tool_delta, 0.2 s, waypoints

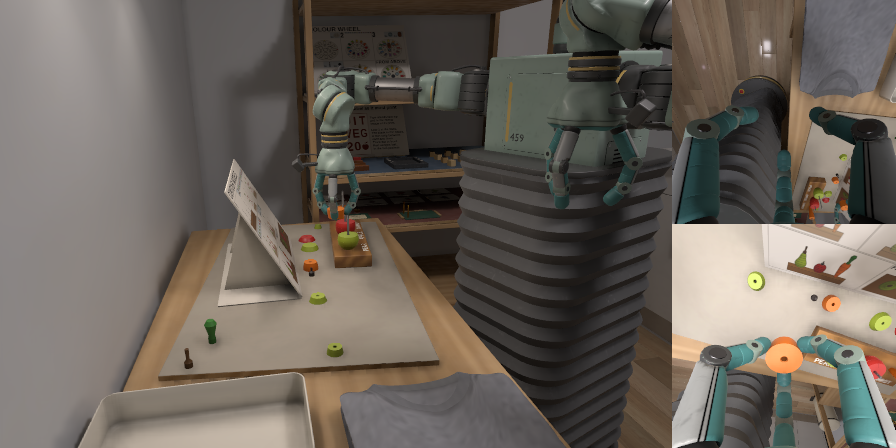R -8 306 1065, -1 100 0, 12 1 99, 35, tips 0 -25 146, 22 13 146, -22 13 147. L 329 165 632, 0 100 0, -77 0 -64, 66, tips 0 41 146, 36 -21 146, -35 -20 146. Base. Camera 1306, -1 30 95, 100 3 0

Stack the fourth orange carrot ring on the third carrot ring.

R500572498499500500485t500506498i494496498m507496497 L500500500500500500501t500500500i500500500m500500500 B500500500
